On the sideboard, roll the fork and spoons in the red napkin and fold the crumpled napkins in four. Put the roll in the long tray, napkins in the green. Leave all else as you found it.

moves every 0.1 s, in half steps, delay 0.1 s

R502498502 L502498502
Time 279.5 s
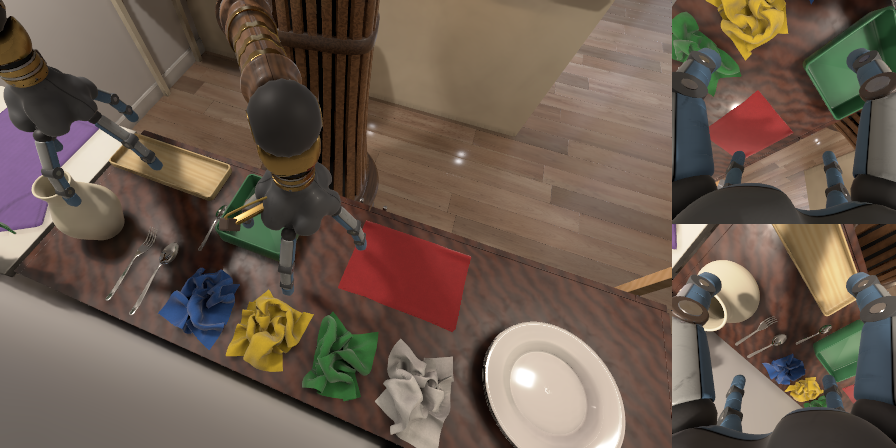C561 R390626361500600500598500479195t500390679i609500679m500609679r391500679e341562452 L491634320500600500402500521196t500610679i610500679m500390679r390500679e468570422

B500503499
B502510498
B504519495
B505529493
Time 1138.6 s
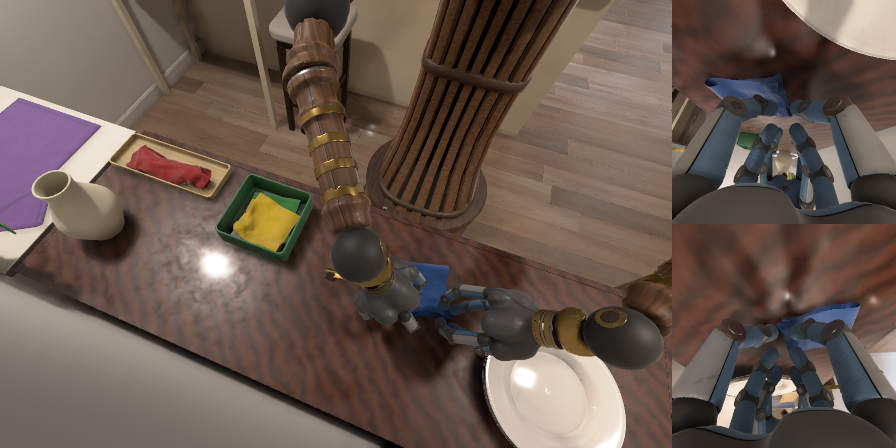C561 R542671295539592496582467547029t500476679i525500679m500525679r476500679e499572397 L568669288449582526538549421031t500525679i525500679m500475678r475500679e680584338

hold
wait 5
R506496507499498504500t500498500i501500500m500501500r498500500 L507490503498502498500e491490496
R512496510498494511500t500497500i502500500m500502500r497500500e515486486 L515484503495504495500t500501500i501500500m500499500r498500500
R521496514500490516500t500496500i504500500m500504500r496500500e524476480 L525474503492506492500
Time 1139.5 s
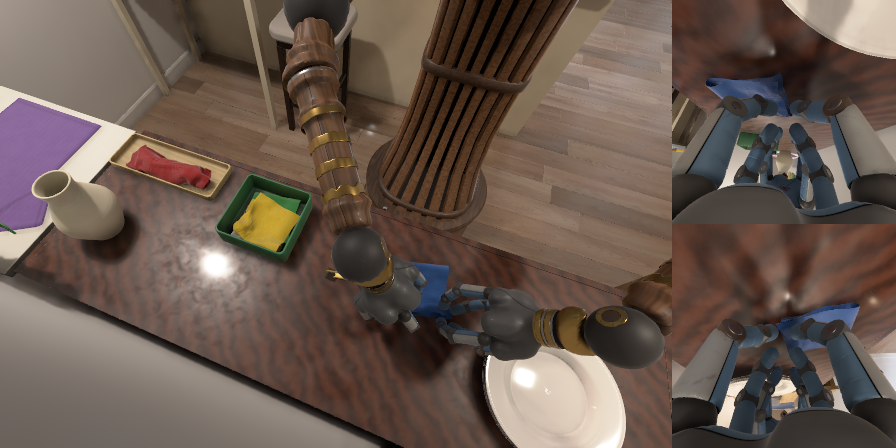C561 R542671295538592496582468547030t500475679i525500679m500525679r475500679e498571397 L569668288450582526537548420031t500525679i525500679m500475678r475500679e680582337

R526496517501488522500t500498500i502500500m500503500r498500500 L532468505492508490500t500502500i502500500
R528496516499488525500t500496500i505500500m500505500r495500500 L535464502491508488500
R528498516499488523500t500498500i503500500m500503500r497500500 L534466505489508488500t500502500i502500500m500498500r498500500
R526498515499488523500t500495500i506500500m500506500r494500500 L533468509489508488500
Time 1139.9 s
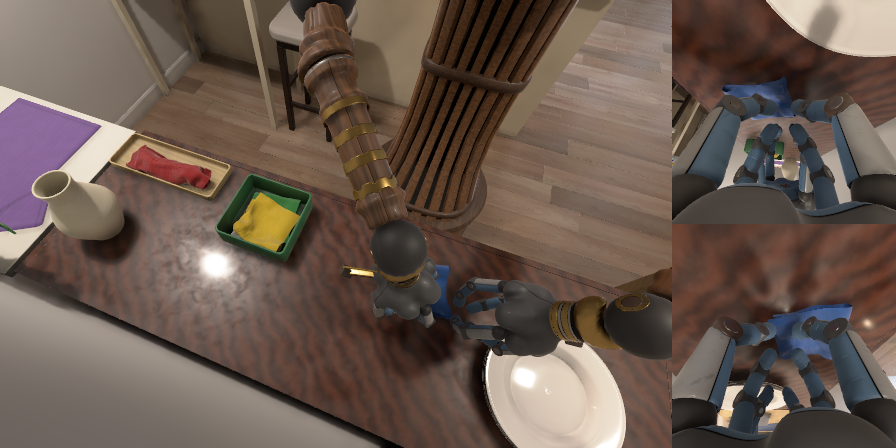C561 R547670298523597499582481554038t500471679i528500679m500529679r472500678e502563393 L575662288457588523536540416034t500527679i526500679m500474678r474500679e685574336

R526498517501488524500t500498499i502500500m500503500r498500500 L536470513489508488500t500503500i503500500m500496500r497500500
R526498517501488524500t500494499i506500500m500506500r494500500 L541470519492506490500e524462499
R526500515499490521500t500496500 L547470526494502491500t500503500i503500500m500497500r497500500e535462502
R521506514499494513500 L550474532494500493500t500502500i503500500m500497500r497500500e544464506
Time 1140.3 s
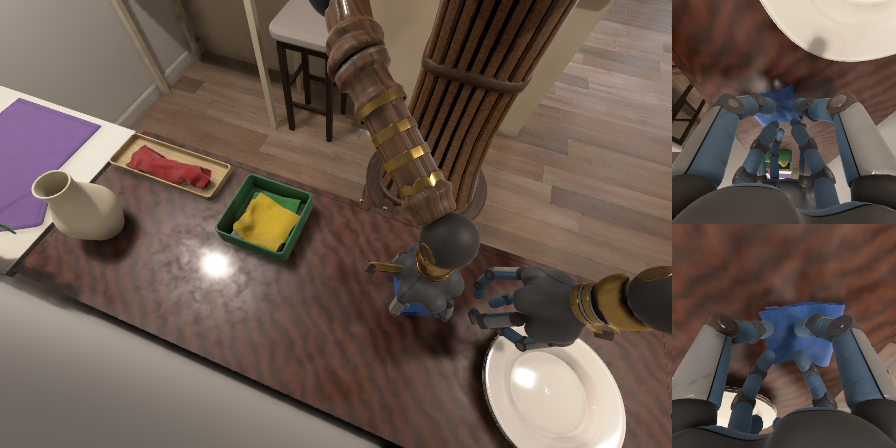C561 R552671301508600500579494561046t500467679i533500679m500533679r467500678e509557389 L583657290465592518535530411039t500529679i528500679m500471678r471500679e693565336

R519512512e524506488 L549478536492500493500t500503500i504500500m500497500r496500500
R517516513 L547478537492500493500t500503500i504500500m500497500r496500500
R515516511 L547478537494500493500t500503500m500497500
R510518508 L548478539494500493500t500503500i503500500m500496500r497500500
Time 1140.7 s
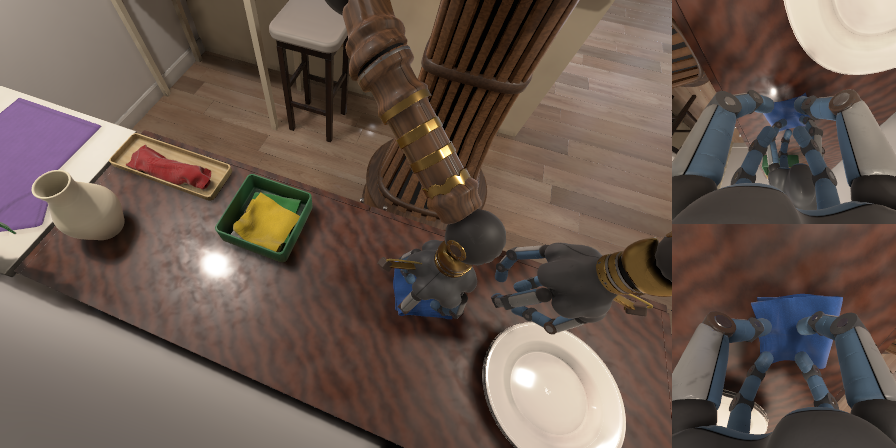C561 R557673303500600500577500564054t500464679i537500679m500537679r463500678e513555387 L596651298471595511536522409046t500533679i533500679m500467678r467500679e705556338

R507516505 L546478539494500493500t500503500i503500500r497500500e531466511
R505516505500500500500 L545480537494502493500t500503500i504500500m500496500r496500500e532462513
R501514504 L548480539494502493500t500503500
R498510502 L546482539494500493500t500504500i504500500m500496500r496500500
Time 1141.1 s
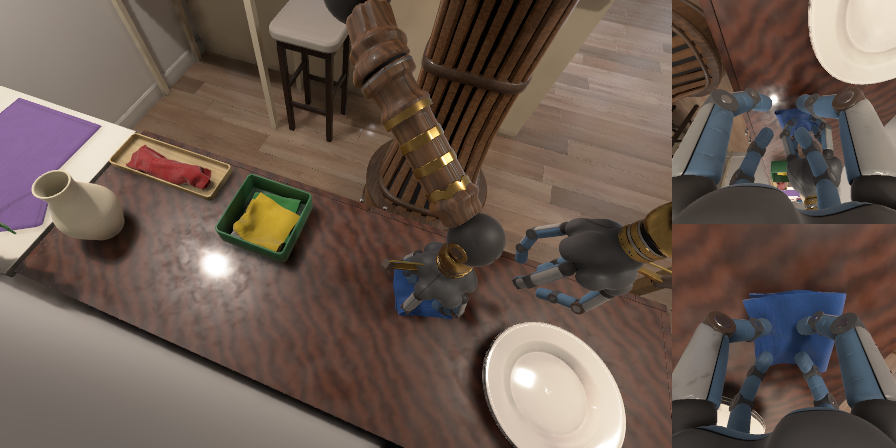C561 R559678304500600500577500564054t500464679i537500679m500537679r463500678e514558386 L606647305475597506537515408054t500537679i536500679m500463678r464500679e715547342

R499510504 L542488542494500493500
R500506502 L536490541496500493500t500504500i505500500m500495500r495500500e519474512
R500504502 L533492540499500494500r497500500e519478512
R498502502 L531496540499500494500t500505500i505500500m500495500r495500500e517486511
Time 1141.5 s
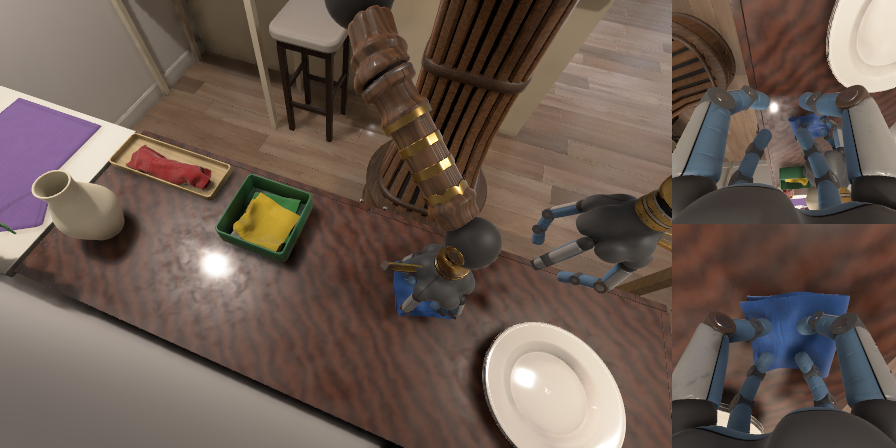C561 R559680304500600500577500564054t500464679i537500679m500537679r463500678e515560386 L616644313480598502538510408061t500540679i540500679m500460678r460500679e723540346

R498502502 L529498539e512490510
R499502504 L516498525502500498500e507498505
Rt500499500 L504498509
hold
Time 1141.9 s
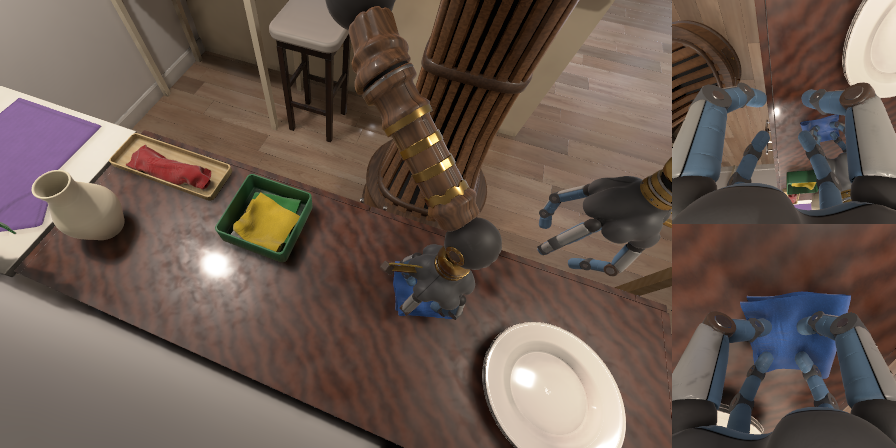C561 R559680304500600500577500564053t500464679i537500679m500537679r463500678e515561386 L623644321483598501538507408072t500546679i545500679m500455678r455500679e727536349

hold
R499500506t500499501r500500501 L511498520499500496500t500502500i503500500m500497500r497500500
R503500512500502500500m500500501 L525498539497500495500t500503500i504500500r496500500
R506500519500504500500t500499501 L530498544497500497500t500505500i505500500m500495500r495500500
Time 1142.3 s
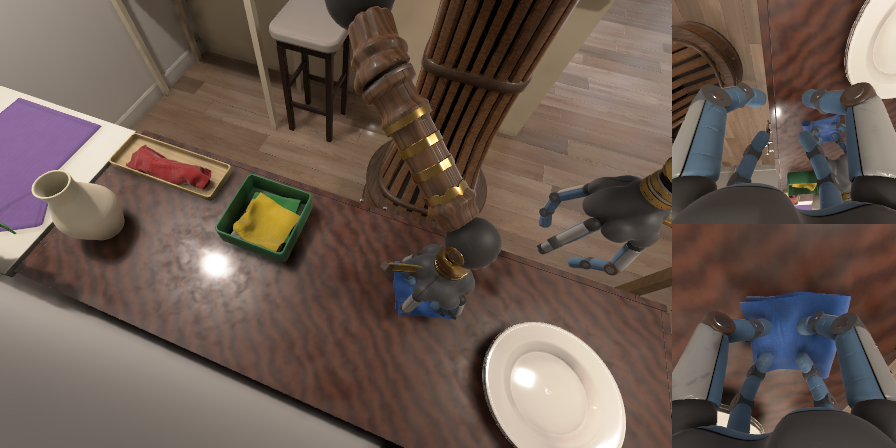C561 R559680304500600500577500564053t500464678i537500679m500537678r463500678e515560386 L624644322484599501538507408073t500546679i546500679m500454678r454500679e728536349

R508502527500506500500 L530498544499500496500t500503500i503500500m500497500r497500500e515482513
R509502531500508500500 L530498542499500494500t500504500i505500500m500495500r496500500e513480511
R512502534502508500500 L530498542499500494500i503500500e513488511
R512502536502508500500 L530498542499500494500t500505500i505500500m500495500r495500500e513490511
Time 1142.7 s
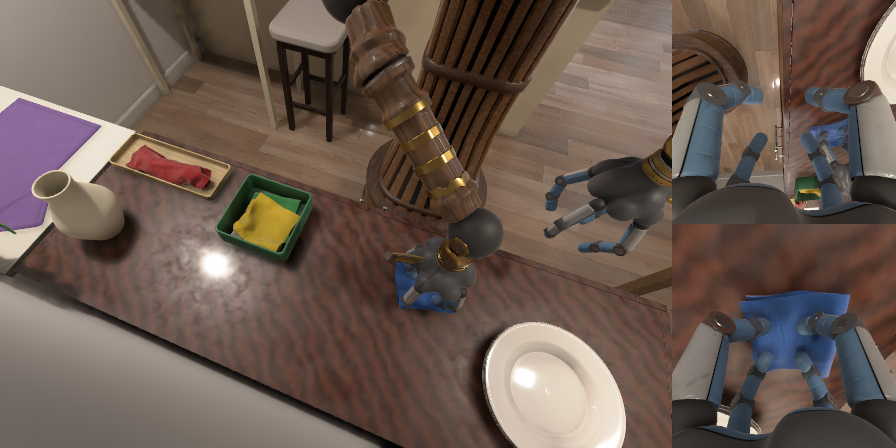C561 R561680309500600499580501560053t500463679i537500679m500536679r463500679e512558387 L631644332487599499539504408083t500551679i551500679m500449678r449500679e732531353

R513502538502508500500m500502500 L530498542499500494500t500503500i503500500m500497500r497500500e513490511
R513502538502508498500 L527498539t500505500i505500500m500495500r495500500e511492512
R512502536500508498500e496492501 L524500536499500496500t500503500i503500500m500497500r497500500
R512502536500508500500r499501500 L519500529t500503500i504500500m500496500r496500500
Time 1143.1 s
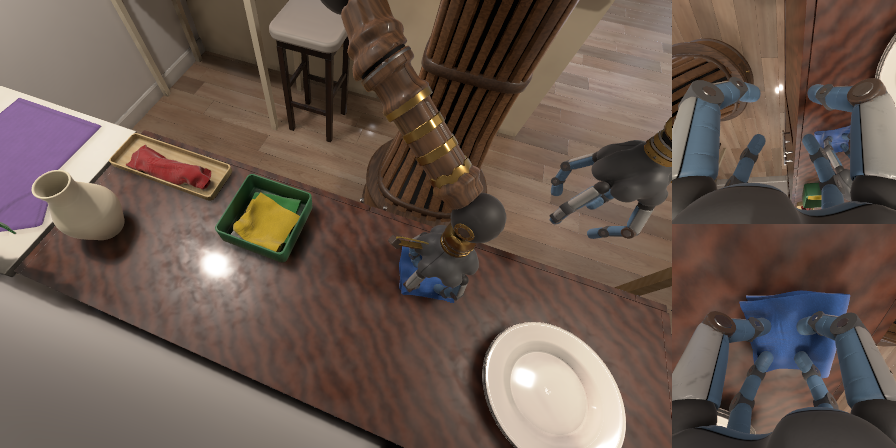C561 R563680315500600500583500556054t500463679i537500679m500536679r464500679e510555388 L637644339491600498539502408091t500555679i555500679m500445679r445500679e737528357

R513502538502508500500 L513498522499500496500t500502500m500498500
R513502538502508500500t500501499 L510498516
R512502536502508500500m500501501 L505498511
R512502536502508500500e498492502
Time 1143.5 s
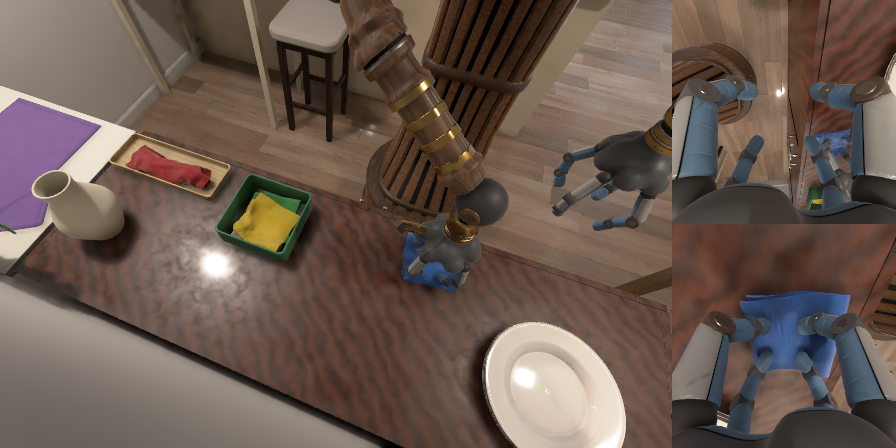C561 R567680323499600499587501550054t500463679i537500679m500537679r463500679e508552389 L641644345493600497539500408099t500559679i559500679m500441679r441500679e738526359

R512502536502508500500
R512502536502508500500m501502501
R512502536500508500500
R510502535500508500500t500499501
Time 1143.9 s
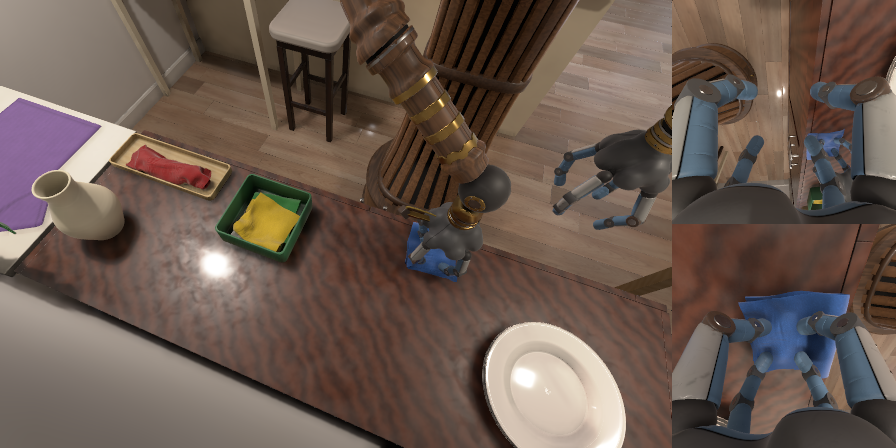C561 R569680330500600500590500544053t500464678i537500679m499536679r463500679e508549389 L642644345493600497539500408099t500559679i559500679m500441679r441500679e739526359

R509502531502506500500m501503501e502496500
R507502521502504500500
R505502513
hold
